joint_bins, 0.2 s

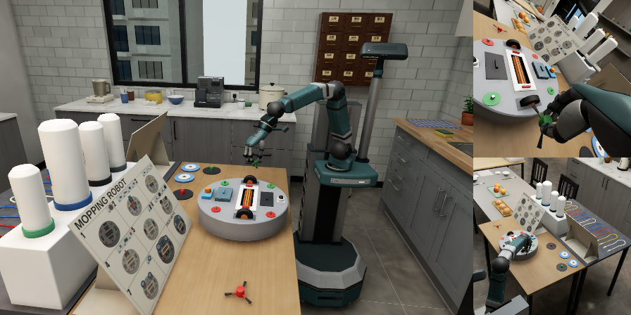R joints 57 14 92 38 3, 390 -477 1010, 2 3 -100, 51 -86 -2, 13, tips 15 32 124, 24 60 126, 6 59 125. Torso joints 473. Base. Camera 1577 -532 1495, -93 -2 -37, -3 100 2

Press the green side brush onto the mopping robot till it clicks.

112 132 124 130 128 0 128 128 128 128 128 128 128 128 128 128 128 128 128
